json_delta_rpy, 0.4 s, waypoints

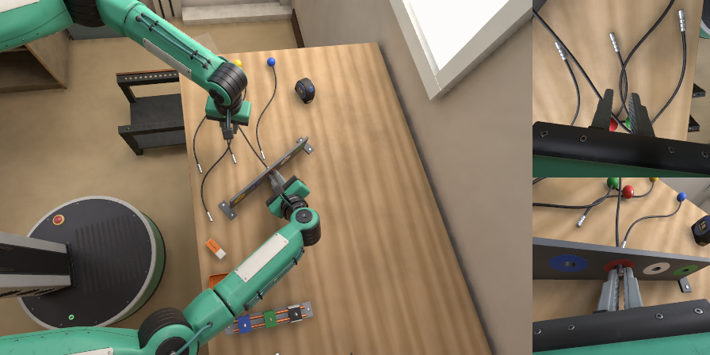R 776 -47 848, -1 84 -54, 80 33 50, 8. L 689 119 887, 1 0 -100, -89 45 0, 22. Camera 588 -281 1655, 19 28 -94, 94 -32 10

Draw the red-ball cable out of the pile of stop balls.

{"right": {"position": {"x": -0.1, "y": 0.0, "z": 0.1}, "rotation": {"roll": 0.1, "pitch": 0.0, "yaw": 0.0}, "grip": 0.00}, "left": {"position": {"x": 1.0, "y": 0.8, "z": -33.2}, "rotation": {"roll": 0.0, "pitch": 0.1, "yaw": 1.8}}}
